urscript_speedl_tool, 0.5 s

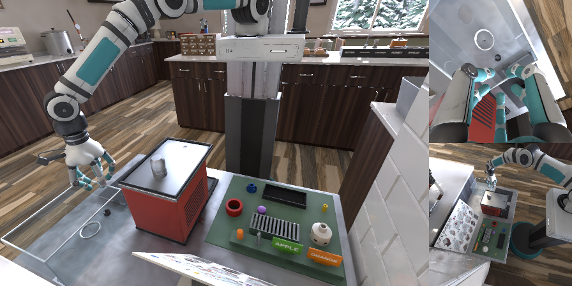R -397 424 487, 0 100 0, 36 0 93, 45, tips 0 -30 147, 28 -10 147, 18 25 147, -18 25 147, -29 -10 146. Base. Camera 576, -2 53 85, 100 4 0

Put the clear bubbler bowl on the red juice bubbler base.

speedl(in_tool([-0.001, 0.001, 0.109, 0.10, 0.00, -0.01]), a=5)
rq_move(197)
set_thumb([0.000, 0.010, 0.000])
set_index([-0.011, 0.004, 0.000])
set_middle([-0.007, -0.009, 0.000])
set_ring([0.007, -0.009, 0.000])
set_little([0.008, 0.005, -0.001])
set_base([0.000, 0.000, 0.000])
